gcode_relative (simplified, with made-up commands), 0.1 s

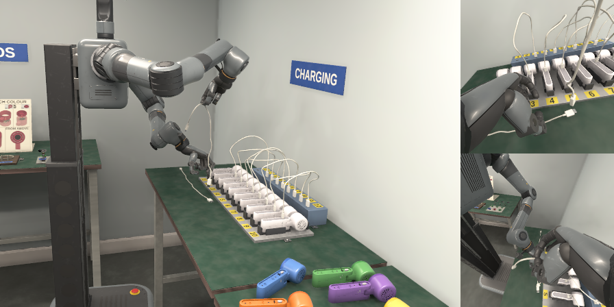R 408 -143 388, -48 -7 -87, 9 99 -13, 0, tips 18 40 108, 24 52 110, 6 45 63, -14 43 56. L 425 -58 88, 13 -40 -91, -94 -34 2, 15, tips 17 -24 108, 26 -68 109, 6 -44 75, -13 -40 66. Base. Camera 145 -1721 627, 22 94 -25, 97 -22 5

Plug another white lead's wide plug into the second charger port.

T1 G91 G1 X0.1 Y0.0 Z0.4 A0.0 B0.0 C-0.5 S0.5
T2 G91 G1 X0.5 Y-2.2 Z-0.6 A0.1 B0.2 C0.8 S15.5
